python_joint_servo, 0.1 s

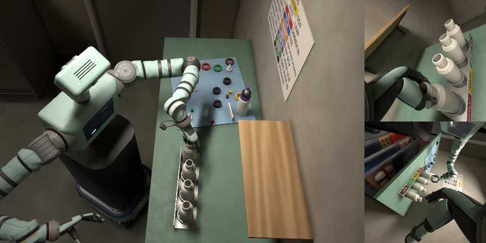R joints -30 78 54 122 146 -59 -94, 406 -377 247, 84 9 -53, -10 99 0, 81, tips 13 -10 103, 18 89 104, 3 90 105. L joints 80 64 -54 125 92 -103 101, 493 137 173, 0 0 -100, -99 15 0, 27, tips 13 -18 104, 19 -57 105, 6 -58 105. Torso joints 202. Base. Camera 792 -420 1306, -29 47 -83, 85 53 0
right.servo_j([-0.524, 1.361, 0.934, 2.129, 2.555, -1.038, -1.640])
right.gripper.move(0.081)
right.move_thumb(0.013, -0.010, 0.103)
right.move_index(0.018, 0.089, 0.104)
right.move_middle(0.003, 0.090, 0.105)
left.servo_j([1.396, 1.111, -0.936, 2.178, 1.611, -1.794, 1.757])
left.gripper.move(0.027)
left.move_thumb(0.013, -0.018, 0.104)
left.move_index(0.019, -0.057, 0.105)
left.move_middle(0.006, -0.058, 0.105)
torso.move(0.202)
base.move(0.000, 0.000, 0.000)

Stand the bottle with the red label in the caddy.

left.servo_j([1.383, 1.110, -0.939, 2.183, 1.594, -1.787, 1.757])
left.gripper.move(0.011)
left.move_thumb(0.014, -0.037, 0.099)
left.move_index(0.018, -0.047, 0.102)
left.move_middle(0.006, -0.049, 0.102)
